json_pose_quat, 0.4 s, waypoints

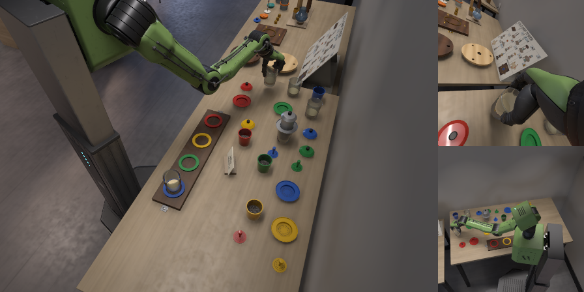R 656 -271 104, 0 0 -100, 95 -30 0, 53, tips 15 12 124, 24 79 125, 6 80 125, -10 42 56. Base. Camera -318 -834 900, 47 43 -77, 67 -74 0
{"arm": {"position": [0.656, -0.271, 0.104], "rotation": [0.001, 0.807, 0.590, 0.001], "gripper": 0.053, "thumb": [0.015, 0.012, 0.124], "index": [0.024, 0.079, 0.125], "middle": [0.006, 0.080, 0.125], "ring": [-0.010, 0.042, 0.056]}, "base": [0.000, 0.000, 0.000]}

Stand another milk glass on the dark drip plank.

{"arm": {"position": [0.534, -0.182, 0.112], "rotation": [-0.002, 0.739, 0.674, 0.001], "gripper": 0.038, "thumb": [0.015, 0.027, 0.122], "index": [0.023, 0.072, 0.125], "middle": [0.006, 0.073, 0.123], "ring": [-0.010, 0.042, 0.057]}}
